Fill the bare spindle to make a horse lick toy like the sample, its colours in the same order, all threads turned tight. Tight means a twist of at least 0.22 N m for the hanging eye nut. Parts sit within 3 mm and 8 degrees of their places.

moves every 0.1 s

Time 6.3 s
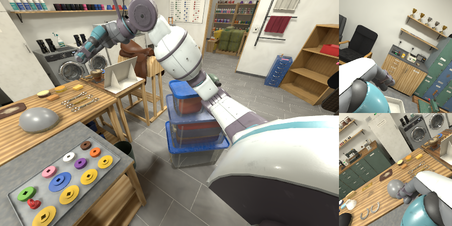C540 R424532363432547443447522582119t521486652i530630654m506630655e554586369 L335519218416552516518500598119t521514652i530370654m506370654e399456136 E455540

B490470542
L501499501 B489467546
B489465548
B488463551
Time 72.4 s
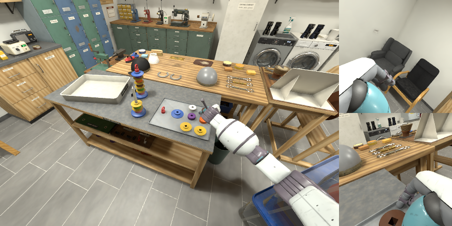C545 R568667424475575561592500538051t522509653i522606654m508554593e611628279 L370517332449551569580500560119t521513652i530370654m506370654e362454225 E498545

Rt500505500i500495500
Rt500505500i500495500
Rt500505500i500495500
Rt500504500i500495500
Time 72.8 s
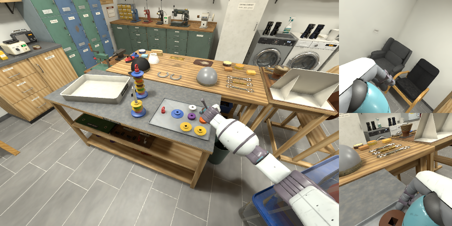C545 R568667424475575561592500538043t522514653i522601655m508554593e611628279 L370517332449551569580500560119t521514652i530370654m506370654e362454225 E498545

Rt500504500i500495500
Rt500504500i500495500
Rt500504500i500495500
Rt500504500i500495500
Rt500499500i500499500
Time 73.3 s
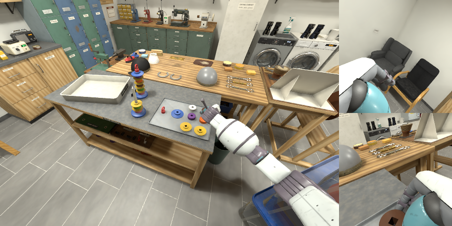C545 R568667424475575561592500538036t521518653i522594655m508554593e611628279 L370517332449551569580500560119t521514652i530370654m506370654e362454225 E498545

Rt500504500i500496500m500500499
Rt501510499i501491499m500499496
Rt501515498i502486498
Rm500500496
Rt501515498i502485498m500500496
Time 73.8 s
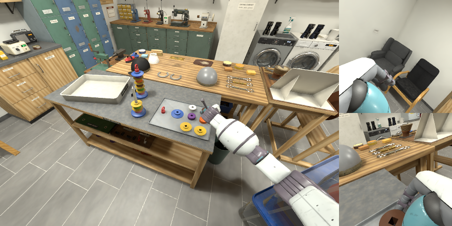C545 R568667424475575561592500538032t522520653i522593655m508554589e611628279 L370517332449551569580500560119t521514652i530370654m506370654e362454225 E498545

Rm500500496
Rm500500496
Rm500500496
hold
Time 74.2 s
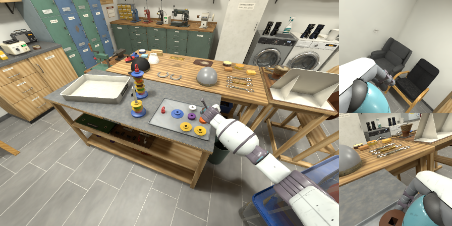C545 R568667424475575561592500538033t521520653i522592655m509554584e611628279 L370517332449551569580500560119t521513652i530370654m506370654e362454225 E498545

Rm500500496
hold
hold
Rm500501498
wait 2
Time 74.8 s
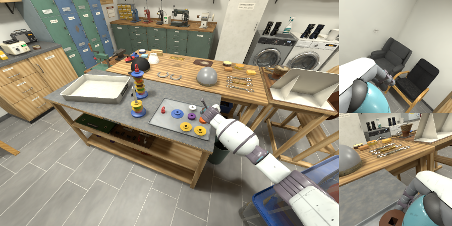C545 R568667424475575561592500538033t521520653i522592655m509555579e611628279 L370517332449551569580500560119t521513652i530370654m506370654e362454225 E498545

hold
hold
R500489500
R499477500e506493504
R493470501e503492508
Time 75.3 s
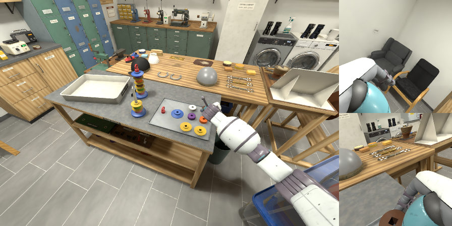C545 R568660424475575561592500538033t521520653i522593655m509555579e612627279 L370517332449551569580500560119t521514652i530370654m506370654e362454225 E498545

R484472501500499500500e497495510
R469479503500496500500e490499512
R458486505500493500500e485500515
R450490506500490500500e482501516
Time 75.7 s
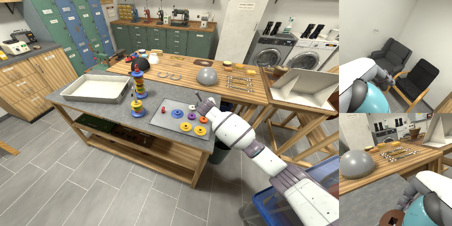C545 R553653425471575559589500545033t521520653i522592655m509555579e608625284 L370517332449551569580500560119t521514652i530370654m506370654e362454225 E498545

R447487507500489500500e481499517
R447484506500489500500e481497518
R449481506500488500500e483495518
R452479505500486500500e487493518
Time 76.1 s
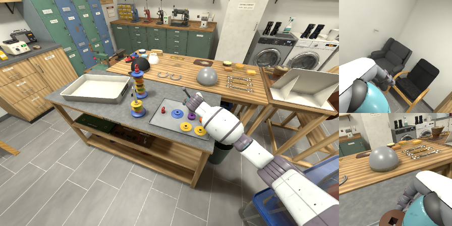C545 R531646428461575553580500560033t521520653i522592655m509555579e600624292 L370517332449551569580500560119t521514652i530370654m506370654e362454225 E498545

R454475505500484500500e491489518
R457471505500482501500e495485519
R459468505500481501500e497482519
R461468504500481500500e497481520
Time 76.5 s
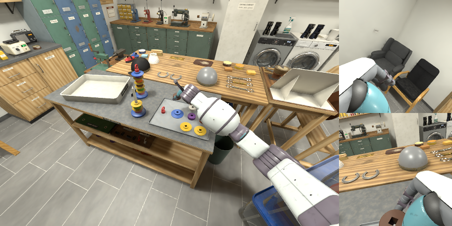C545 R511633430449575541562499578033t521520653i522592655m509555579e597619300 L370517332449551569580500560119t521514652i530370654m506370654e362454225 E498545

R460467504500481500500
R459469502499481501500
R457469500499482501500
R454470498500483500500e486480522
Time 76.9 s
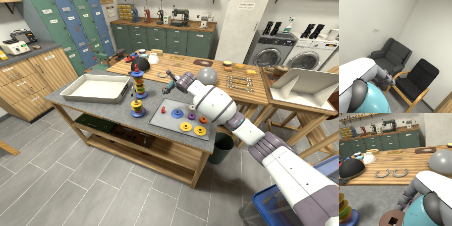C545 R495622430440576528542500591033t521520653i522592655m509555579e593611309 L370517332449551569580500560119t521514652i530370654m506370654e362454225 E498545

R453472497500484500500e483480522
R452474496500485501500e479483520
R451477494500485501500e477484519
R451479493500486500500
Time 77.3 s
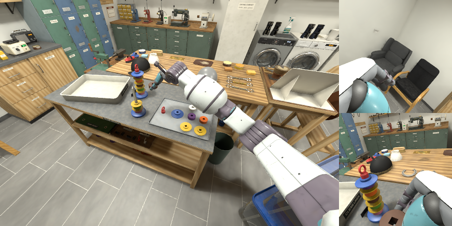C545 R471610428435575512518500598033t521520653i522592655m509555579e584603318 L370517332449551569580500560119t521514652i530370654m506370654e362454225 E498545

R455480493500487500500
R464485494499489500500
R476490496500493501500
R489495498500497501500
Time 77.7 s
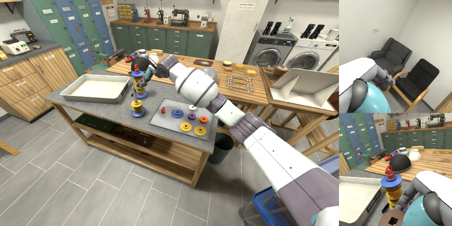C545 R457604425434575503504500600033t521520653i522592655m509555579e575599324 L370517332449551569580500560119t521514652i530370654m506370654e363454225 E498545

hold
hold
hold
R489500500
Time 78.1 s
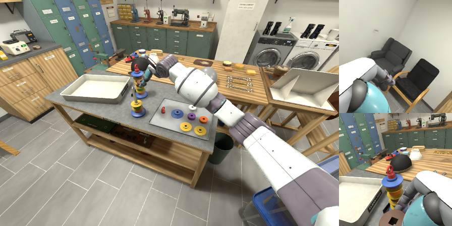C545 R457604425434575502504500600033t521520653i522592655m509555579e574599324 L370517332449551569580500560119t521513652i530370654m506370654e362454225 E498545

R478500500
R470500500e479496507
R470500499e478495506
R476499499e481497504
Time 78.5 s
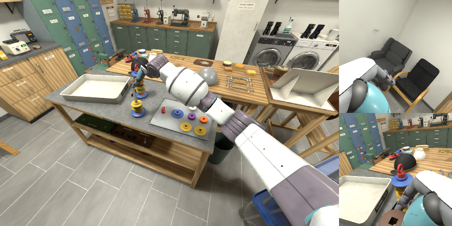C545 R445604425434575502504501600033t521520653i522592655m509555579e567598326 L370517332449551569580500560119t521514652i530370654m506370654e363454225 E498545

R485499500t502515498m500501500
R492504500
R496507500
R498510500
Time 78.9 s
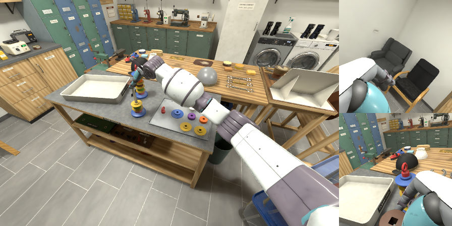C545 R441605425434575502504500600033t522520653i522592655m509556579e562598327 L370517332449551569580500560119t521514652i530370654m506370654e362454225 E498545

R499512500
R500512500
R500512499
R500514499
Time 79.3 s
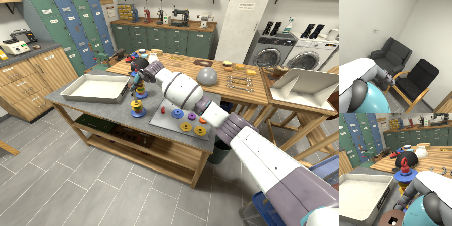C545 R441611425434575502504500600034t522520653i522592655m509556579e562600325 L370517332449551569580500560119t521514652i530370654m506370654e362454225 E498545

R500519500
R500528500e501510494
R500537500e501513493
R500542500e499516491
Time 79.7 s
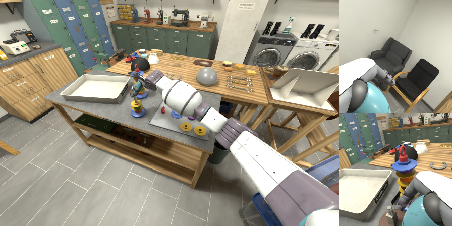C545 R441625425434575502504501600034t522520653i522592655m509556579e562604323 L370517332449551569580500560119t521514652i530370654m506370654e362454225 E498545

R500542500e497517490
R500534500e497513491
R500527499e498510493
R500518500
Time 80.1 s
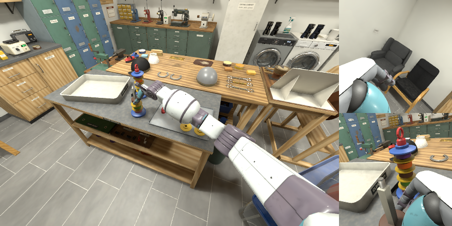C545 R441638425434575502504500600034t522520653i522592655m509556579e561610319 L370517332449551569580500560119t521514652i530370654m506370654e362454225 E498545

R500512499
R500505500
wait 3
Rt501514498i501488498
Rt501504501i500500501m500500502
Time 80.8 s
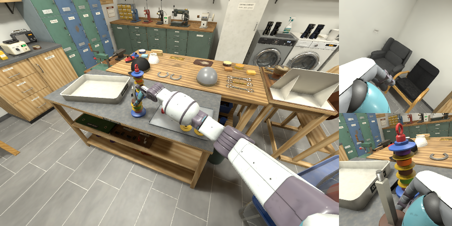C545 R441640425434575503504500600034t522520653i522592655m509556579e560611319 L370517332449551569580500560119t521514652i530370654m506370654e362454225 E498545

Rt500490502i499516502m500499506
Rt499475501i499533499m500498509
R500501500t499470498i500529497m500500508
Rt500478497i501517497m500500508
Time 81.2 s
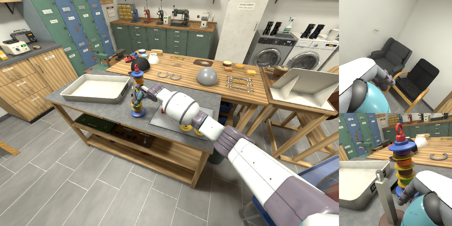C545 R441640425434575503504500600061t521504655i520617656m509554586e560611319 L370517332449551569580500560119t521514652i530370654m506370654e362454225 E498545

Rt500488497i501508498
hold
hold
R508491500t500506501i500499500
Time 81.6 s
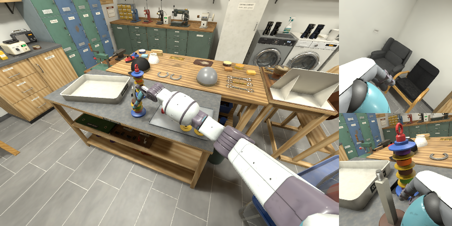C545 R441641425434575503504500600085t521487652i522629653m509554592e560612319 L370517332449551569580500560119t521514652i530370654m506370654e362454225 E498545

R516482500t500510501i500496501
R525473500t500512501i500493502
R532471497t500511500i500491501
R539477493t500511500i500489501e538493497
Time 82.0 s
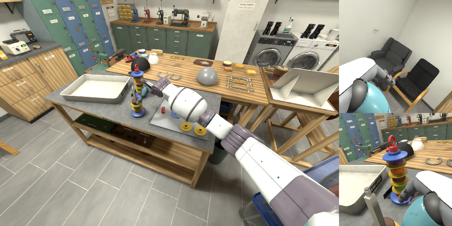C545 R451630425434575503505500600068t522500653i522622655m508554592e570609318 L370517332449551569580500560119t521513652i530370654m506370654e362454225 E498545

R543489488t500511500i500489500e542496491
R546503484499499499500t500509499i500490500e544502485
R547512481499499498500t501510493i500490499e544505480
R548518480499499498500t502512485i500489494e544506477
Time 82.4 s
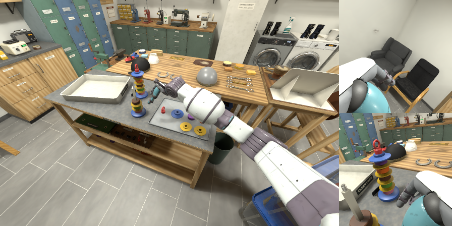C545 R470630418435576503504500600048t522513652i522608655m508554592e588610312 L370517332449551569580500560119t521513652i530370654m506370654e362454225 E498545

R547517480500499498500t502510482i501489488e544504476
R547517479t501504490i502490484e543502475
R547518479499498498500t501504493i503492486
R547516480t500505497i499502504
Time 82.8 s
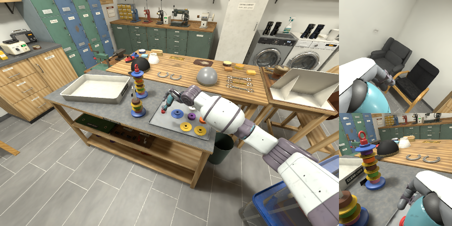C545 R491637409438578502503500600030t524523636i524593638m509554592e606611301 L370517332449551569580500559119t521513652i530370654m506370654e362454225 E498545

R547518479499499498500t500508497i499500507m500500498
R547519479500499498500t500501499i501498496m500500501
R547517480500499498500t500497503i501497496m500500501e538490472
R547517480499499498500t500501500i501495494m500500498e537486472
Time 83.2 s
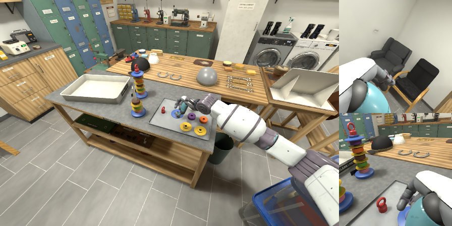C545 R511645400440580502502500600025t524527633i524591638m508554593e623609288 L370517332449551569580500559119t521513652i530370654m506370654e362454225 E498545

R547516480499499498500t500499500i500502499m500500501e535486472
R545517480t500498500i500501498m500500501e533486472
R541516481500499499500t500501499i500499497m500500501
R532511486500499499500t500499500i500501498
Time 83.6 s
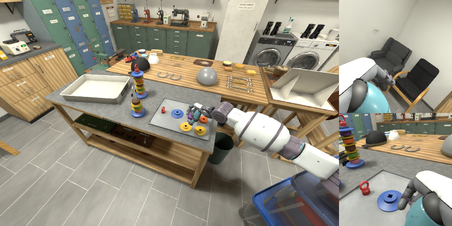C545 R528651392441581501502500600027t524526634i524592637m508554593e637603276 L370517332449551569580500560119t521513652i530370654m506370654e362454225 E498545

R522508491499499499500t500501499i500501500
R511505495499499499500t500499500i500501500
Ri500499500m500500501
hold
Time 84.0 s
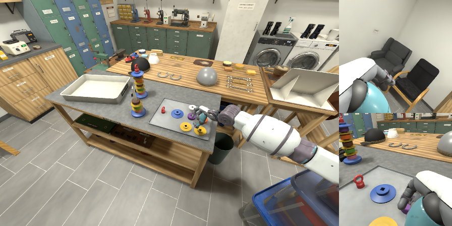C545 R536654388443582500500500600026t524526633i524592636m509554592e640601273 L370517332449551569580500560119t521514652i530370654m506370654e362454225 E498545

hold
hold
R493505501
R486511501
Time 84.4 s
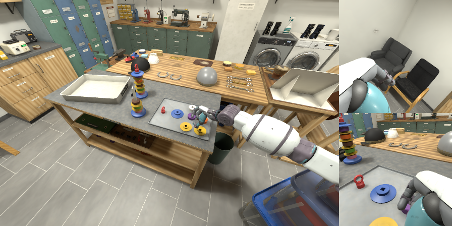C545 R535655388443582500500500600026t524526633i525591636m508554593e640602273 L370517332449551569580500560119t521514652i530370654m506370654e362454225 E498545

R481516502
R482517503
R484516501
R489514500
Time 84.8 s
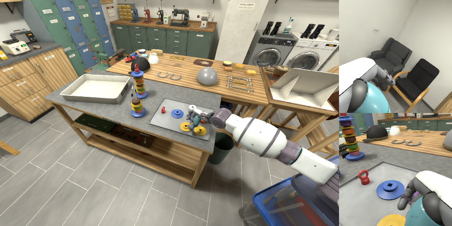C545 R528662389443582500500501600026t524526633i525591636m508554593e634608275 L370517332449551569580500560119t521513652i530370654m506370654e362454225 E498545

R494512500
R496512500
R497512500
R498512500
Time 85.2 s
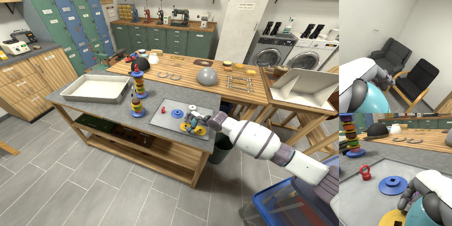C545 R526666389443582500500500600026t524526633i525591636m508554593e631611276 L370517332449551569580500560119t521514652i530370654m506370654e362454225 E498545

R500507500
hold
hold
R500501500
R500501500t500502500i500498500
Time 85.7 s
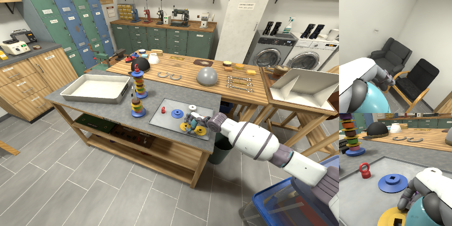C545 R526669389443582500500500600026t524526633i525591635m508554593e631612276 L370517332449551569580500560119t521514652i530370654m506370654e362454225 E498545

Rt500505500i501495500
R500502500
Rt500504500i501495500
R500502500t499497500i500495500
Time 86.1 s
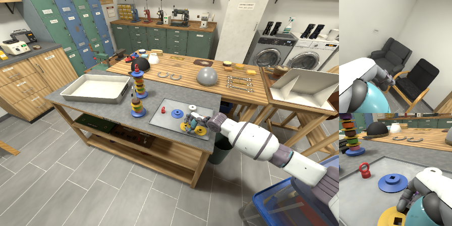C545 R526669389443582500500500600019t525530633i526586635m508554593e631612275 L370517332449551569580500560119t521513652i530370654m506370654e362454225 E498545

Ri500495500
R500503500t500498500i499500500
Rt500502499i500500499m500500498
Ri500499499m500500496
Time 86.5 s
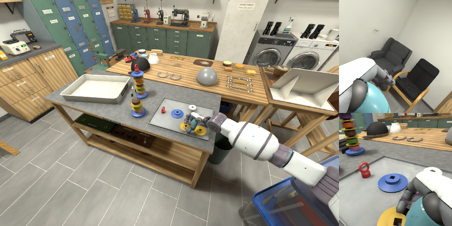C545 R526669389443582500500500600019t525529633i526583635m509555593e631612276 L370517332449551569580500560119t521513652i530370654m506370654e362454225 E498545

Rt499504500i500497500
Ri500497500m500500496
Rt499504500i501496499m500500496
Rt499504499i501495498m500500496
